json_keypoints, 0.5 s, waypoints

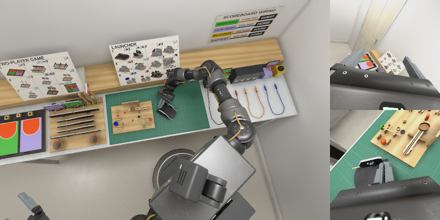R 510 -195 53, -17 71 -69, 97 24 0, 4. L 421 526 634, 98 16 -7, 18 -92 35, 110. Base. Camera 177 57 1385, 21 -19 -96, -67 -74 0
{"right": {"points": [530.4, -280.1, 135.3, 498.2, -198.2, 52.9, 521.2, -192.7, 52.8]}, "left": {"points": [303.0, 506.9, 642.5, 432.7, 466.6, 656.7, 409.6, 586.2, 611.3]}, "base": [0.0, 0.0, 0.000]}

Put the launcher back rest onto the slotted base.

{"right": {"points": [530.1, -280.4, 125.6, 499.7, -198.1, 43.2, 519.1, -193.4, 43.2]}, "left": {"points": [302.9, 506.8, 642.7, 432.5, 466.5, 656.8, 409.5, 586.1, 611.4]}, "base": [0.1, 0.0, 0.000]}
